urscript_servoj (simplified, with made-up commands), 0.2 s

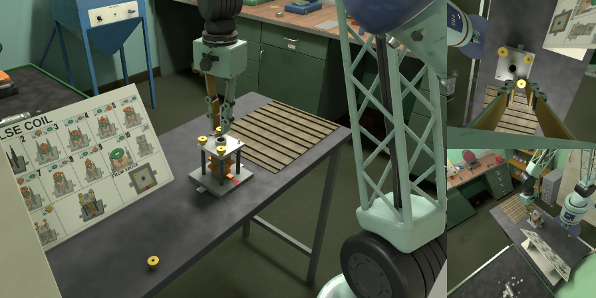R joints 28 18 117 0 45 -114, 562 -285 154, 0 0 -100, 100 -7 0, 24. Torso joints 15. Base. Camera 57 509 693, 44 -71 -55, -85 -53 0
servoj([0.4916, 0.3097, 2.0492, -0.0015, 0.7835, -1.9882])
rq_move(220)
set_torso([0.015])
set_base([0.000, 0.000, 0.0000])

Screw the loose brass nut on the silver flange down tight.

servoj([0.4917, 0.3142, 2.0528, -0.0011, 0.7758, -1.7967])
rq_move(228)
